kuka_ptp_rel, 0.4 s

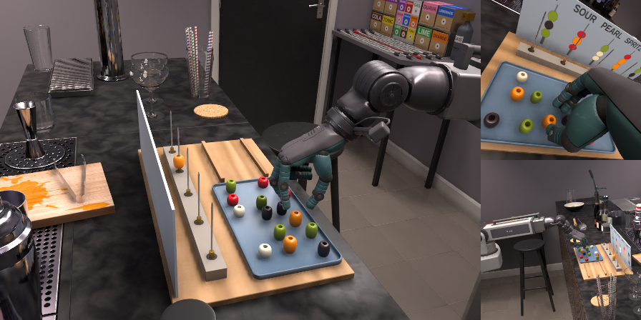R joints 23 95 49 -1 -56 16, 651 -237 66, 9 11 -99, 81 -59 1, 26, tips 15 27 122, 24 68 123, 6 68 123, -9 32 79, -18 32 70. Torso joints 699. Base. Camera 1088 220 471, -50 -73 -47, -84 55 4

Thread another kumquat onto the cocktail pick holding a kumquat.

PTP_REL {A1 -0.02, A2 -2.59, A3 0.2, A4 -0.06, A5 2.59, A6 0.10}
GRIP(26.1)
